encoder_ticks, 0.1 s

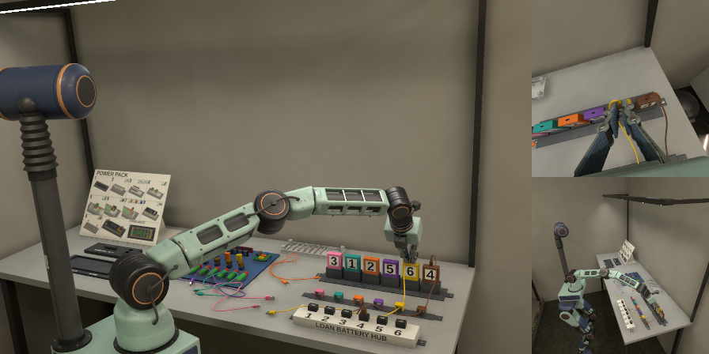R joints 15 73 -48 35 -103 -63 117, 801 -291 967, 57 12 -81, 21 -98 0, 8. Torso joints 359. Base. Camera -607 -933 1644, 74 63 -26, 64 -77 -6
2222,2882,1504,2447,881,1334,3381,8,359,0,0,2048

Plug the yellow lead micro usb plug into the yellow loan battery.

2202,2856,1542,2560,930,1392,3277,0,359,0,0,2048
